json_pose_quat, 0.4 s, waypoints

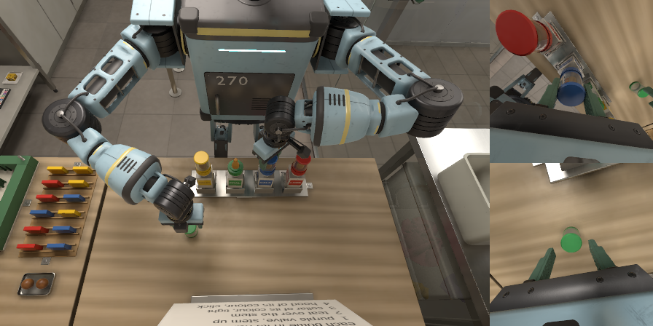R 461 -184 84, 0 0 -100, 0 100 0, 64. L 300 60 187, 0 0 -100, 65 -76 0, 43. Base. Camera 678 -50 863, -48 5 -88, 2 100 4
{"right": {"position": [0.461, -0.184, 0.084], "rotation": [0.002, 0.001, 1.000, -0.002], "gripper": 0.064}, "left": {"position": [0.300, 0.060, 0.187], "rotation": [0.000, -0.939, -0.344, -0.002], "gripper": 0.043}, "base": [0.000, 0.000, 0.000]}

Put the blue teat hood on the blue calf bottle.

{"right": {"position": [0.461, -0.184, 0.083], "rotation": [0.001, 0.001, 1.000, -0.002]}, "left": {"position": [0.300, 0.060, 0.185], "rotation": [0.005, -0.939, -0.344, -0.004], "gripper": 0.056}}
